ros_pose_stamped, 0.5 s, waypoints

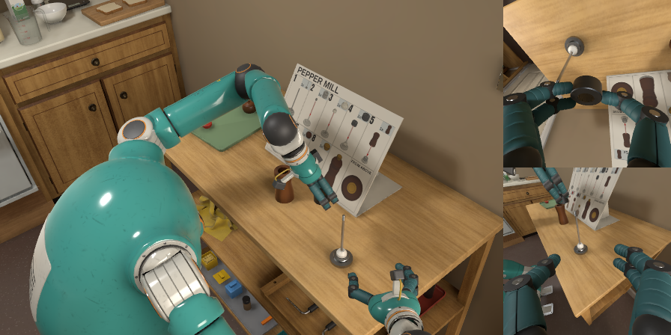R 470 -319 158, 25 89 -37, 96 -27 0, 80, tips 0 -49 146, 12 48 147, -12 48 147. L 469 -82 178, 41 -10 -91, 2 99 -11, 32, tips 0 25 130, 12 -25 131, -12 -22 130. Base. Camera 92 -820 960, 21 74 -64, 94 -33 -8
right_pose: {position: {x: 0.4698, y: -0.3192, z: 0.1582}, orientation: {x: -0.661, y: -0.498, z: -0.446, w: 0.339}}
right_gripper: {position: 0.0795}
right_thumb: {thumb_x: 0.0000, thumb_y: -0.0490, thumb_z: 0.1455}
right_index: {index_x: 0.0115, index_y: 0.0476, index_z: 0.1466}
right_middle: {middle_x: -0.0115, middle_y: 0.0476, middle_z: 0.1466}
left_pose: {position: {x: 0.4688, y: -0.0819, z: 0.1782}, orientation: {x: -0.002, y: 0.976, z: -0.054, w: 0.211}}
left_gripper: {position: 0.0318}
left_thumb: {thumb_x: 0.0000, thumb_y: 0.0251, thumb_z: 0.1297}
left_index: {index_x: 0.0115, index_y: -0.0253, index_z: 0.1306}
left_middle: {middle_x: -0.0115, middle_y: -0.0223, middle_z: 0.1299}
base: {forward: 0.0000, left: 0.0000, turn_left: 0.000}

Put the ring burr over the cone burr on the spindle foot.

right_pose: {position: {x: 0.4699, y: -0.3194, z: 0.1574}, orientation: {x: -0.661, y: -0.498, z: -0.447, w: 0.340}}
right_gripper: {position: 0.0799}
right_thumb: {thumb_x: 0.0000, thumb_y: -0.0492, thumb_z: 0.1455}
right_index: {index_x: 0.0115, index_y: 0.0480, index_z: 0.1466}
right_middle: {middle_x: -0.0115, middle_y: 0.0480, middle_z: 0.1466}
left_pose: {position: {x: 0.4976, y: -0.1387, z: 0.1762}, orientation: {x: -0.001, y: 0.975, z: -0.058, w: 0.213}}
left_gripper: {position: 0.0170}
left_thumb: {thumb_x: 0.0000, thumb_y: 0.0174, thumb_z: 0.1265}
left_index: {index_x: 0.0115, index_y: -0.0181, index_z: 0.1283}
left_middle: {middle_x: -0.0115, middle_y: -0.0188, middle_z: 0.1293}
base: {forward: -0.0003, left: 0.0002, turn_left: 0.000}
